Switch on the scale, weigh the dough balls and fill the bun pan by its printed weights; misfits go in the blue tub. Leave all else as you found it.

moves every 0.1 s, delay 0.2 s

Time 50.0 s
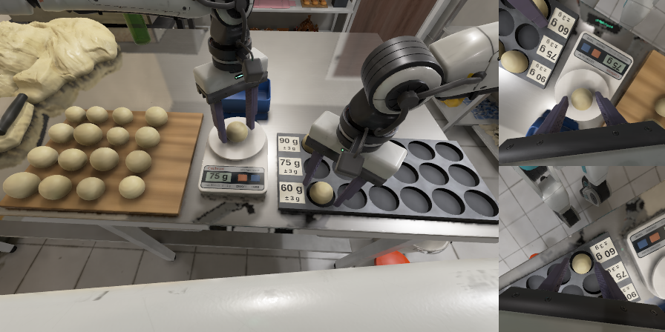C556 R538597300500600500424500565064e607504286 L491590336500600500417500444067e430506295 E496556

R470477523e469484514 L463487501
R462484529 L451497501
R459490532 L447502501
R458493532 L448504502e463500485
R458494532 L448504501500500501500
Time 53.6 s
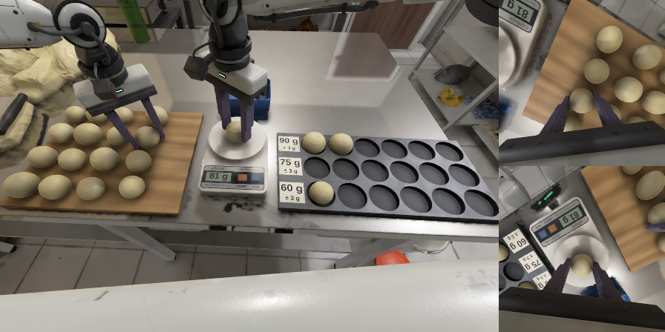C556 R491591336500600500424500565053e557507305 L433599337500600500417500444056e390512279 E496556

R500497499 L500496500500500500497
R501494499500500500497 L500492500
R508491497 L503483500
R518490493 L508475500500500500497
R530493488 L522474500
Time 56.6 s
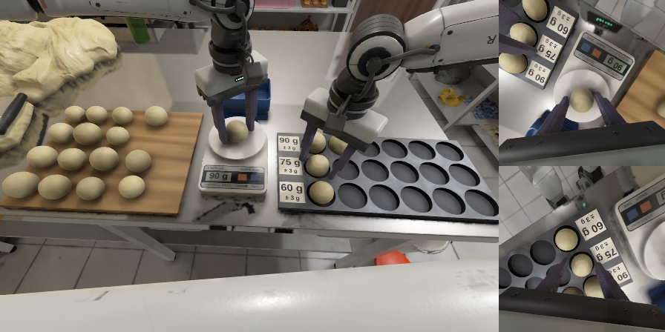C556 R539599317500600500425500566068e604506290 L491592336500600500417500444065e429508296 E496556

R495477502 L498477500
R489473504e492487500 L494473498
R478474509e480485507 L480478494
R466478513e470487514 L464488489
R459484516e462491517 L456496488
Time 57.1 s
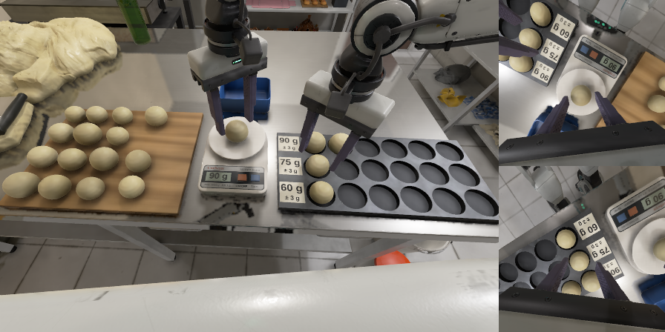C556 R536590318500600500425500566068e602502289 L490582336500600500417501444065e428504294 E496556

R456489517e459495518 L454501487e460495483
R455492518e458499517 L454504486
R455493518e457500514 L454504486
R457493517e459502511 L453504486
R461494516e462503508 L454504486
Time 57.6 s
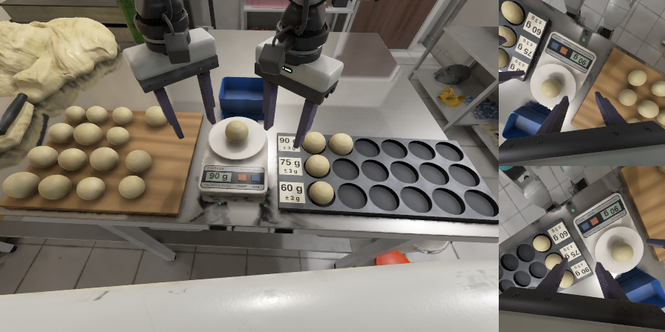C556 R514582327501600500425501566068e581498298 L467580329501600501417501444065e406500285 E496556

R466496513 L457504487
R473499511 L460504488
R481501508 L466505490
R488503505 L474507492
R494503503 L483509494
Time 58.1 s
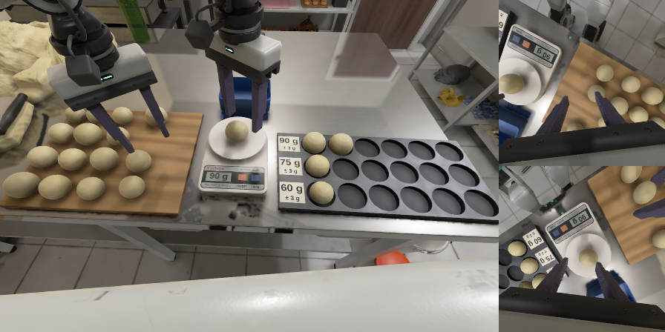C556 R494579335501600499425501566068e560500302 L442582321501600500417501444065e386504271 E496556

L491510497
L496506499
L499502500
hold
hold
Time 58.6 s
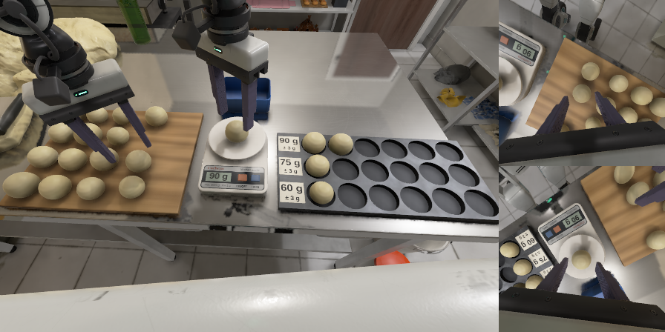C556 R491580336500600500424500566068e557502303 L433587318501600500417501444065e380507266 E496556

R500508500500500500497 L500509500500499501497
R500517500 L501519500e502503504
R500521500 L501523500500500500500e501505504
R500519500 L500521500e500508504
R500514500500499501497 L500516500e499506502
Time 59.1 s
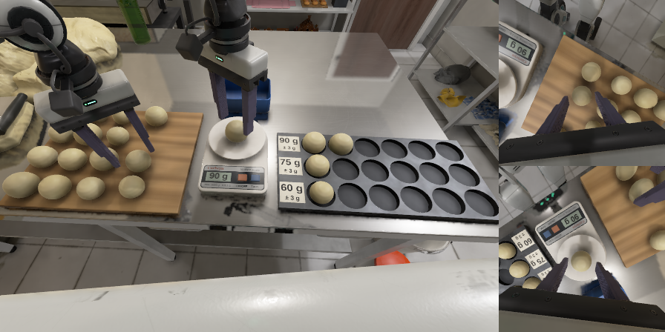C556 R491584336500600500425500566065e557503303 L434592318500600500418500443065e381508267 E496556

R500510499 L500511500500500500497e500504502
R500505500500500500500 L500505500e499501500
hold
hold
hold
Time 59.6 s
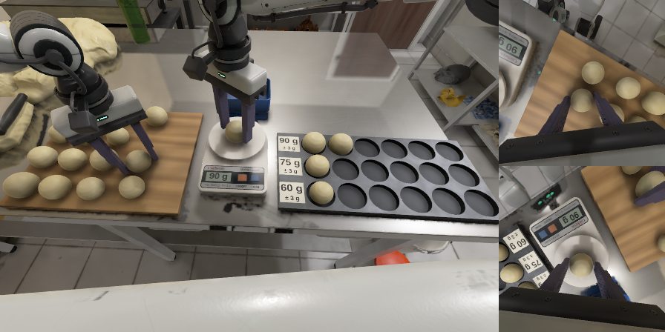C556 R491591336500600500424500565062e557507305 L433599318500600500418500443059e381511269 E496556

R500500500500500500497 L500500500500500500497
hold
L500500500500500500497
R500500500500500500497
L500500500500500500497
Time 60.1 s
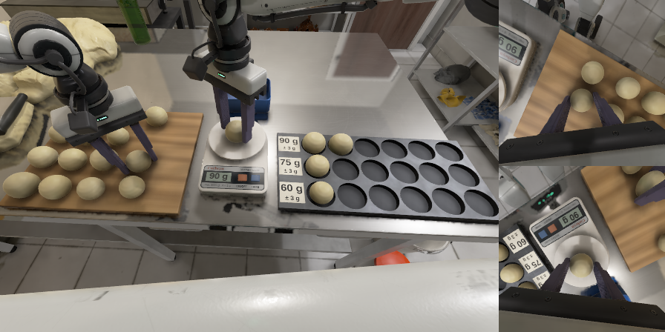C556 R491591336500600500424500565060e557507305 L433599318500600500417500444056e381511269 E496556

R500500500500500500497
hold
L500500500500500500497
R500500500500500500497
hold
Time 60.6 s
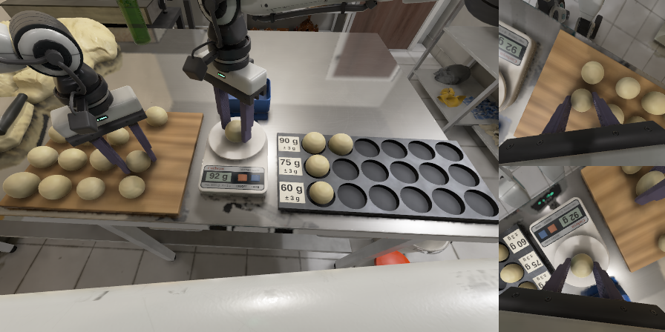C556 R491591336500600500424500565055e557507305 L433599318500600500417500443051e381511269 E496556

hold
R500497500500500500497 L500497500500500500497
R502494500 L501493500
R509491500500501500500 L502485500
R518490499500502500500 L505478501
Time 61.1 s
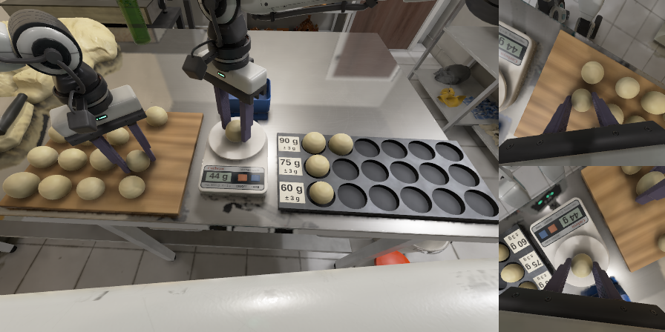C556 R491590336500600500424500565052e557506305 L433598318500600500418500443048e381511269 E496556

R530493499500503500497 L515475505500500500497
R539497499500504500500 L526477508
R546499498500504500500e541492491 L537485512e527487521
R549499497500504500500e542493488 L544494514e534490527
R550499498500504500500e542497486 L547500514e537495528
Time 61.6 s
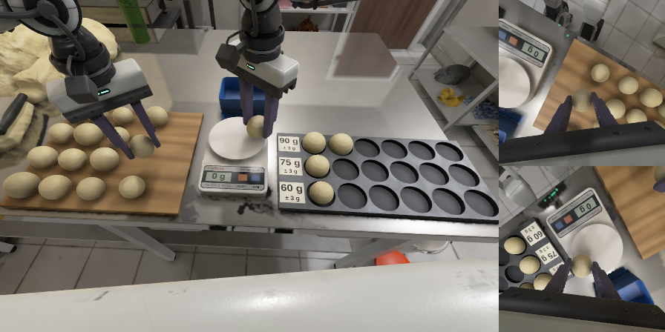C556 R506587336500600500428500569051e569503303 L442586321500600500418500443046e385506271 E496556

R550500498499505500497e540500485 L547503514500500499497e538498526
R550499498499505499500e539501483 L547503514
R550499498500504499500e537502481 L546502514
R550500497500504499500e536504479 L543502513
R549500497499505500500e534506478 L539503512
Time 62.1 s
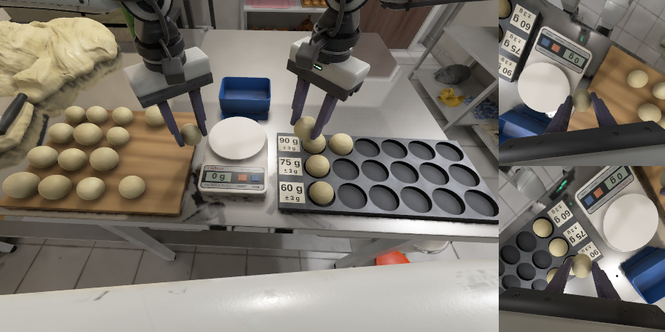C556 R531586335499600500433499575049e593502295 L465587328500600499418499443045e406503286 E496556

R549499498499505500500e532507477 L534503510
R549499498500504499500e529508477 L529503509
R546503498500504499497e527513479 L523505507
R540508498500504500500e524519482 L516507505
R531515498e517517487 L508507503
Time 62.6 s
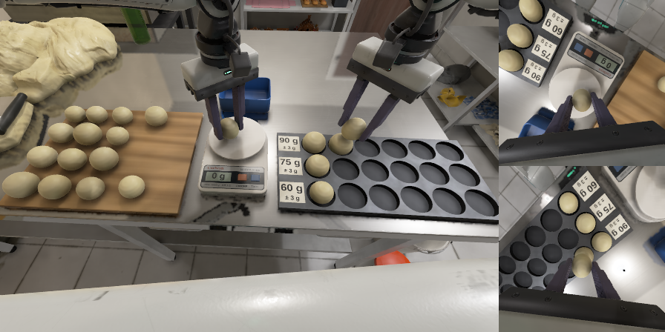C556 R561586333499600500440499580049e612505282 L487588335500600499418500443045e425506294 E496556

R520521499500502499500 L503507501
R510521500 L500504500
R503519500
R500514500
R500509500
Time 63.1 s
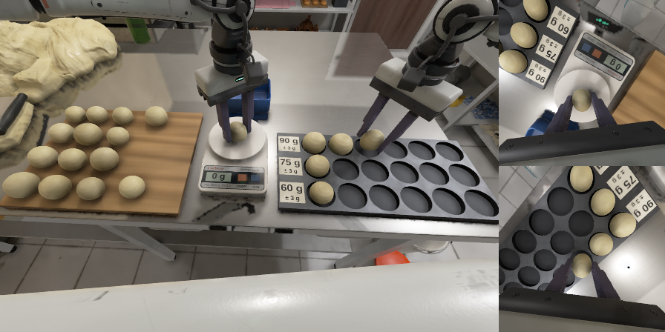C556 R574596333500600500444500583048e621513275 L491592336500600500417500444045e430508296 E496556

R500504500
hold
hold
R500500500500500500517 L500500500500500500522
hold
hold
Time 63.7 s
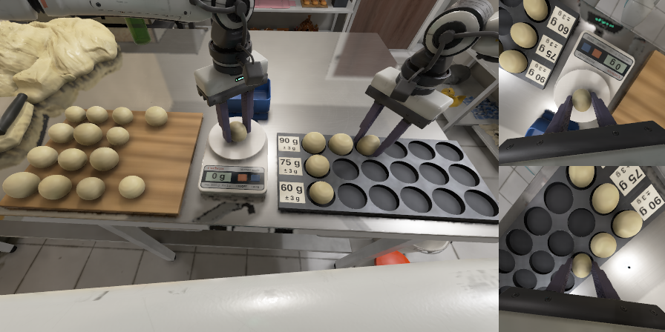C556 R574599333500600500444500583047e620515276 L491592336500600500417500444045e430508296 E496556

hold
hold
hold
R499498500 L500499500
R499492500 L500493500
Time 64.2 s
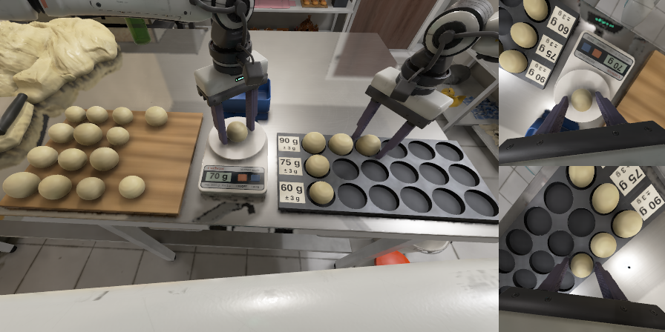C556 R574599333500600500444500583064e620515276 L491592336500600500417500443067e430508296 E496556

R499484500 L498485501
R493476500 L490478503
R484471501 L481477507
R469475501 L468484512
R456482502e475482521 L457494515
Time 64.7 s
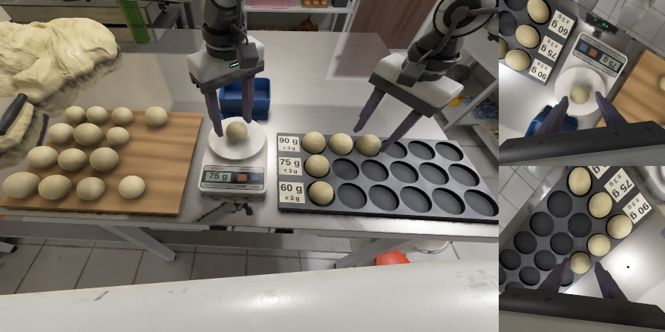C556 R571591333500600500444499583064e620513276 L488584337500600500417500444067e428505295 E496556

R450489503e469483525 L451500517
R448493503e467487525 L450503518
R447496502e465490524 L451504518500500501500
R447496502e463492523 L452505517
R447495502e462493520 L453504517
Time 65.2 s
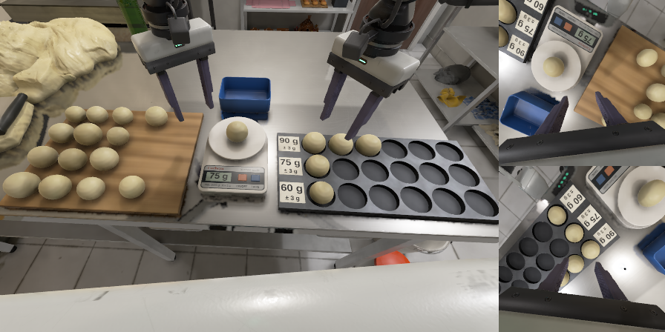C556 R546583334501600500444500583064e606504287 L463582346501600500417500444067e414506291 E496556

R448495502e460494518 L456504516
R448495503e458495516 L462505514
R448495502 L469505511
R449495502 L479506508
R453496502 L487506505
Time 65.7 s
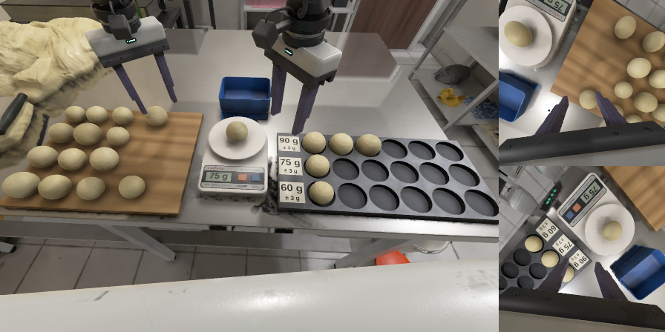C556 R516580335501600500444500583064e583500298 L439585354500600499417500444067e405510288 E496556

R459498502 L494504502
R466500502
R476502501
R485504501
R493503501
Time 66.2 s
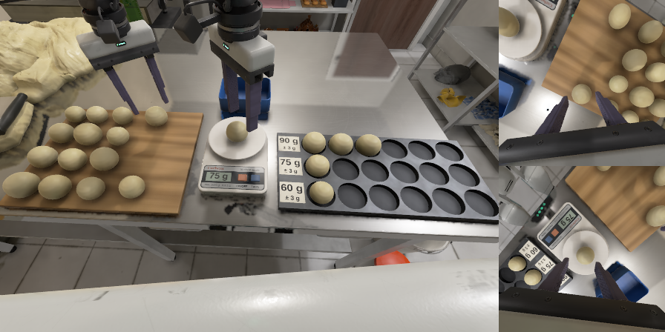C556 R493579336500600500444500583064e561502303 L434587356500600500417500444067e403512288 E496556

hold
L500500500
hold
R500501500500500500497 L500502500500500500497
R500508500 L500510500
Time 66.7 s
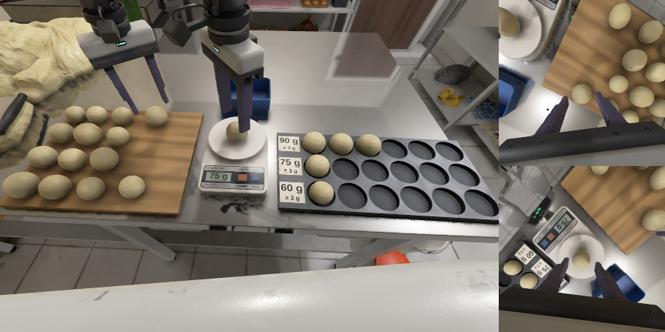C556 R491580336500600500444500583064e557503303 L434586356500600500417500444067e403512288 E496556

R501516500 L500519501
R501519500e499505502 L499522501
R500518500500500500497 L500521500
R499514500 L500516499
R500509500 L500511500
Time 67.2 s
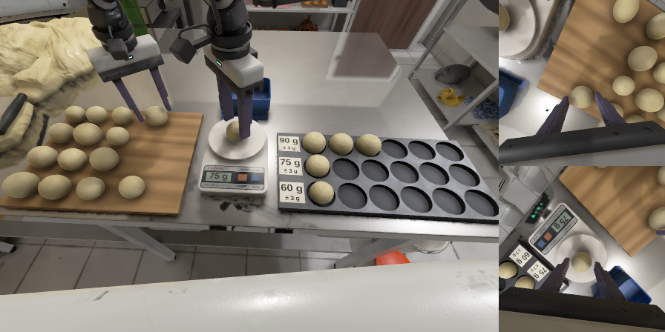C556 R491586336500600500444500583061e557505304 L434593356500600500417500444064e403515289 E496556

R500504500 L500505500
L500501500500500500497
hold
hold
hold
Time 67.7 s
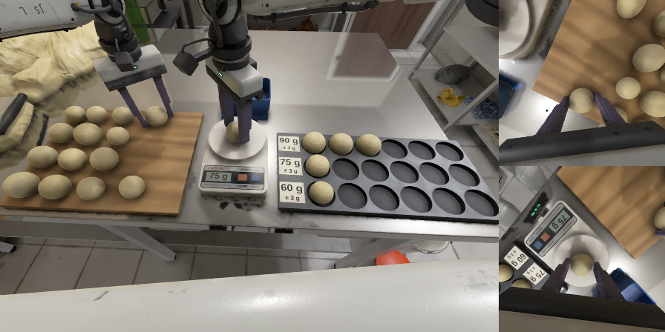C556 R491590336500600500444500583058e557507305 L434598356500600500418500443062e403518289 E496556

hold
R500500500500500500497 L500500500500500500497
hold
L500500500500500500497
R500500500500500500497
L500500500500500500497
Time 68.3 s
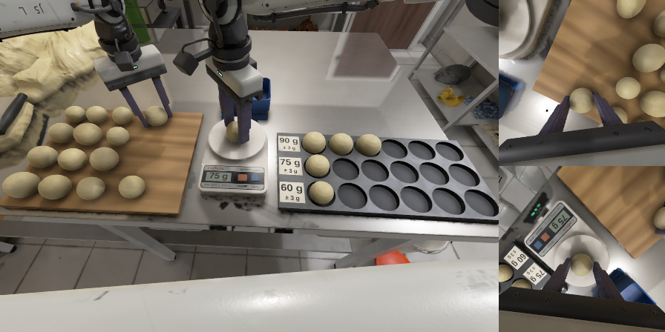C556 R491590336500600500444500583055e557507305 L434598356500600500418500443056e403518289 E496556

R500500500500500500497
hold
L500500500500500500497
R500500500500500500497
hold
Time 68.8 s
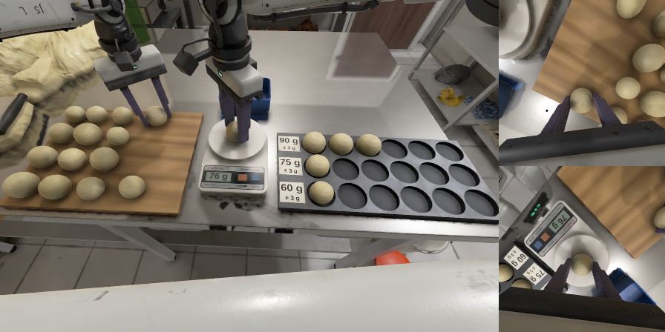C556 R491590336500600500444500583051e557507305 L434598356500600500418500443054e403518289 E496556

R500498500 L500499500500500500497
R500495500500500500497 L500495500
R505492499 L502488499
R515491496500499500500 L506479498
R528492492500498500500 L518476494501500500497
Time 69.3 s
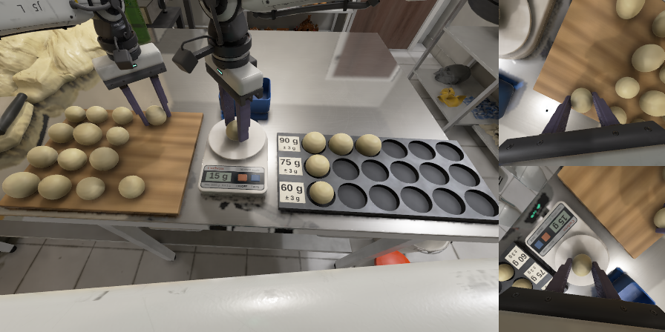C556 R491589336500600500444500583049e557506305 L434597356500600500418500443051e403517289 E496556

R539495488500498500497 L533481488e509484501
R546498485500498500500 L543489485e514486503
R549499484499497500500 L548495483499500500500e518491506
R550499485499497500500 L550499482e520495507
R551500485499497499500 L550499482500500500497e522495507
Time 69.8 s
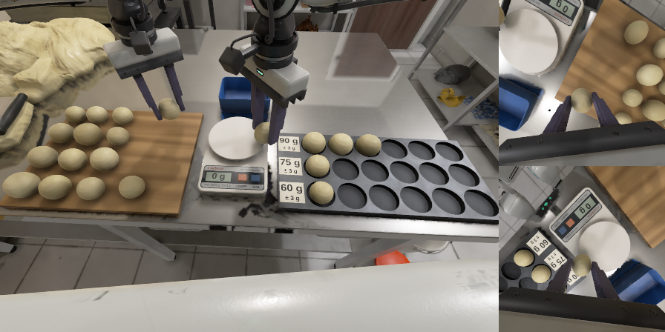C556 R510586330500600501441499580047e575502301 L450588351500600500418500443049e406511289 E496556

R551500484499497499497 L549499482e525494507
R551499484500497499500 L547500483e525495506
R550501484500497499500 L543501484e525497506
R548503485499497499500 L537501486
R540509488499498500500 L530502489
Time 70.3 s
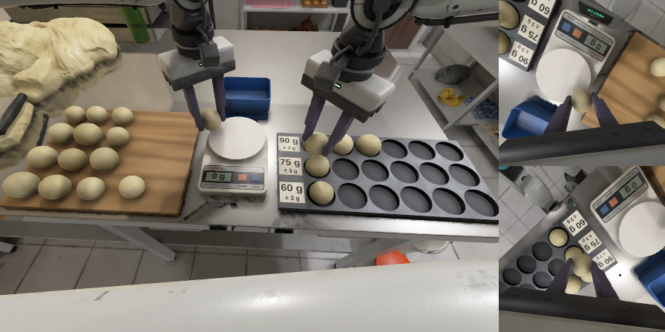C556 R539586322499600501436499577045e602502289 L477588341499600500418499443048e419507293 E496556

R530517491499498499500 L524505491
R519522494e512509491 L516507495
R508522497e505506498 L507507498500500499497
R502518499e501505502 L501506499
R500513500500500500500e499504503
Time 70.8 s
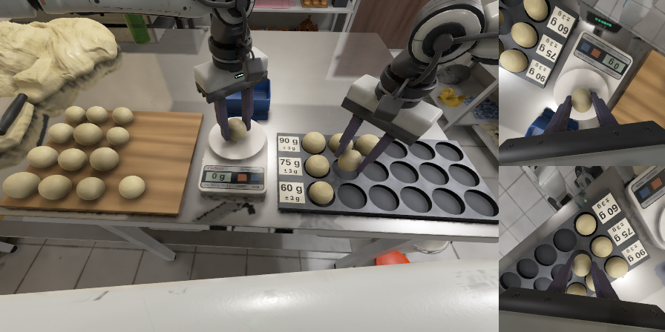C556 R556594316500600500433500574045e618509278 L491591336499600500418500443048e429508296 E496556

R500507500
hold
R500501500
hold
hold
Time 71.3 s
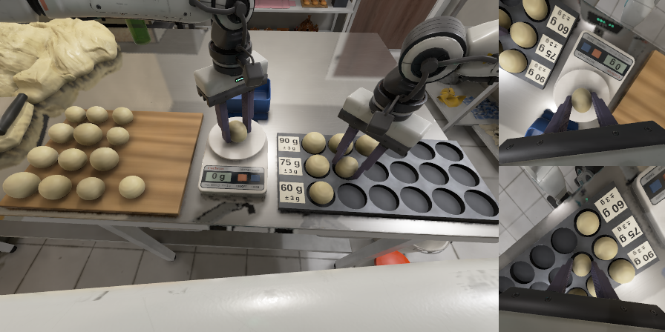C556 R556599316500600500433500574045e618511278 L491592336500600500418500443047e429509296 E496556

hold
hold
R500500500500500500523 L500500500500500500518
hold
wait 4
R500495500 L500496500
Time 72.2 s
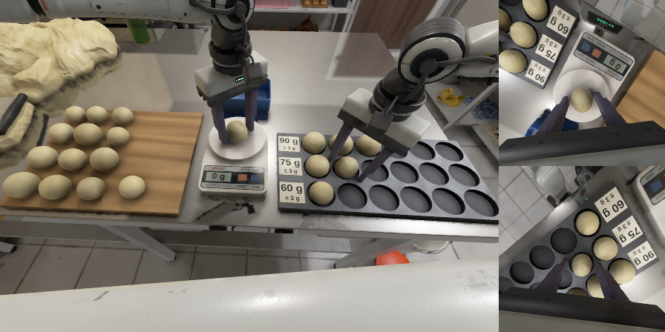C556 R556600316500600500433500574068e618512279 L491592336500600500418500443065e429509296 E496556

R500488500 L500489500
R497480501 L499479500
R491473503 L496472498
R480473506 L486475491
R466477510e472480520 L470485482
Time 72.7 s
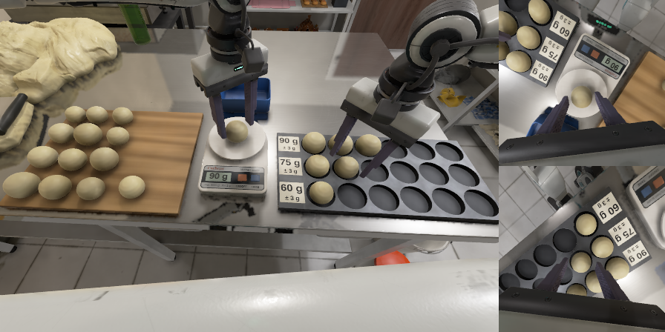C556 R555593317500600500433500574068e618510278 L490585336500600500418500443065e429506295 E496556

R456483514 L460495476e458488483
R452489515 L456502474e456492481
R451494514 L456505473e456497479
R451495515 L456505473
R451494515 L456505473
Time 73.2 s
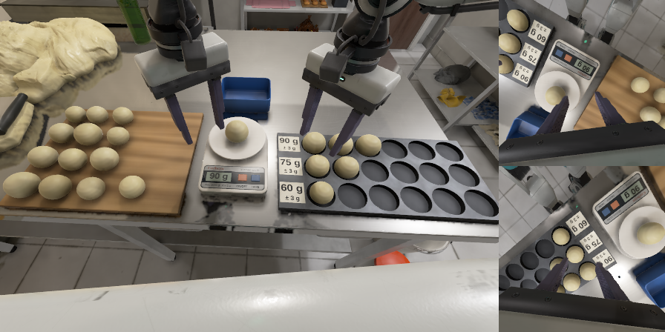C556 R534583323500600500433500574068e602501289 L472580324500600501418501443065e411500287 E496556

R451493515 L456505473
R452494515 L457505473
R454495514e456500510 L459505475e466507468
R460496513 L464506478e472507470
R466497511 L470507482
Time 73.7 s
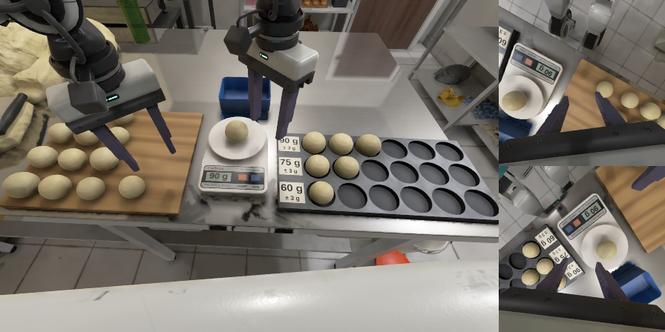C556 R506580331500600499433501574068e576500300 L448583309501600501418501443065e387503271 E496556

R474500509 L478509487
R482504506 L487511492
R490504503 L494508496
L498504499
L500501499
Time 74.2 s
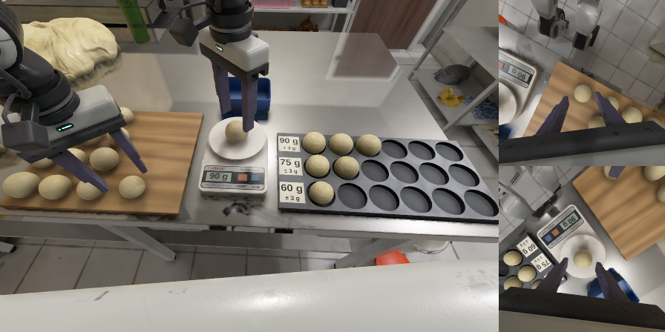C556 R492579336500600499433501574068e558502303 L436587302501600500418501443065e375508259 E496556

hold
hold
R501509501500500500497 L500508500500500500497
R501518501 L500517500
R500521500 L500520500
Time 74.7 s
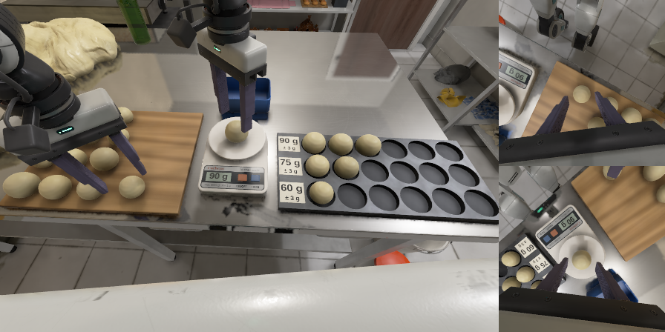C556 R490580336500600500433500574068e558502303 L435588301500600500418500443065e375508258 E496556

R500518500500500500497 L501518500500500500497
R500514500 L500514500
R500510500 L500510500500500500497
L500505500
hold
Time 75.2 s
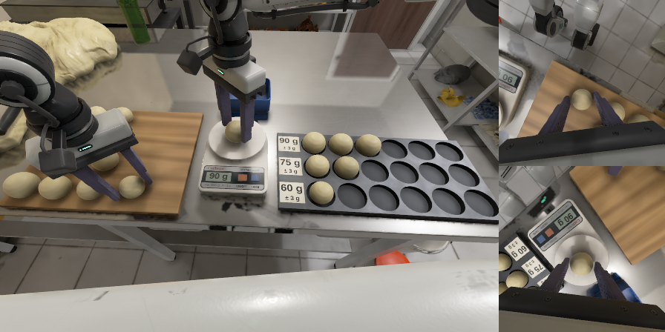C556 R491590336500600500433500574062e557507305 L435598301500600500418500443055e375512261 E496556

R500500500
hold
R500500500500500500497 L500500500501500500497
hold
L500500500500500500497
hold
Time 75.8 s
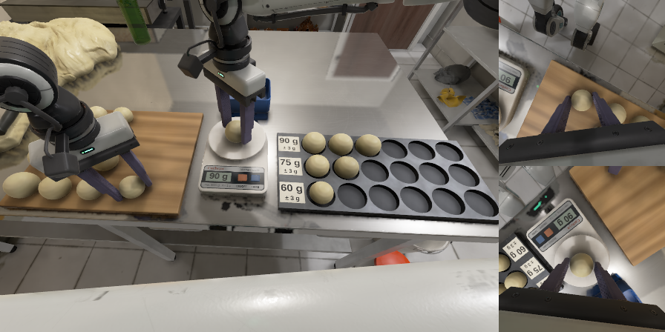C556 R491591336500600500433500574062e557507305 L435599301500600500418500443053e375512261 E496556

L500500500500500500497
R500500500500500500497
hold
R500500500500500500497 L500500500500500500497
hold
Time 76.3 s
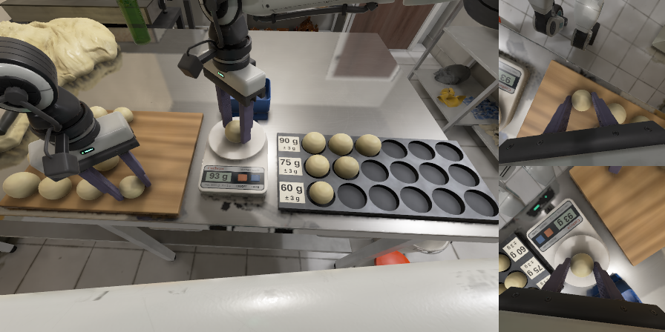C556 R491591336500600500433500574057e557507305 L435599301500600500418500443048e375512261 E496556

hold
R500500500500500500497 L500499500500500500497
R500497500 L500497500
R501493500 L501493501
R510491500500501500497 L503485502e504489500
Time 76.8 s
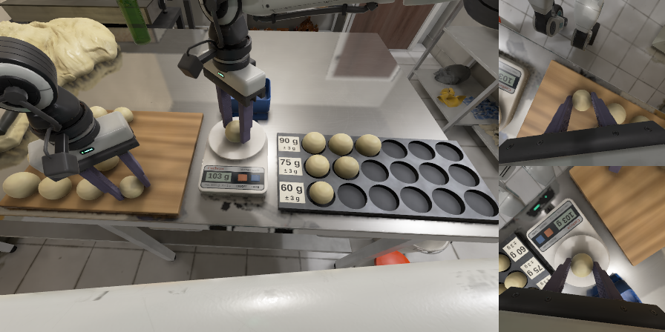C556 R491590336500600500433500574054e557507305 L435598301500600500418500443045e375512261 E496556

R521491499 L507479504500500500497e507487503
R533493498500501500500 L519480511e515487515
R543497498500501500500 L530484519e525486527
R549499499500502500497 L538491524e533488534
R551499498500502500500 L542497525e537492535
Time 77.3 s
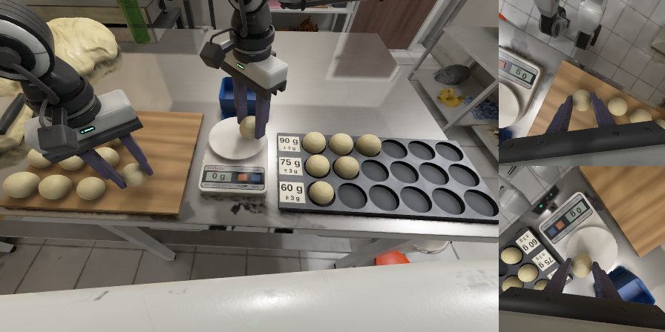C556 R500587336500600500434500575052e566504304 L440590304500600500418500443043e378507263 E496556

R551499497499502500500e542497485 L543500526500500500497e539495534
R552499497499502499500e540498483 L544500526e540498531
R552500498500502499500e539501481 L543500526e541500527
R552500498500502499497 L542500526e540502523
R552499497499502499500 L540500525e538504519
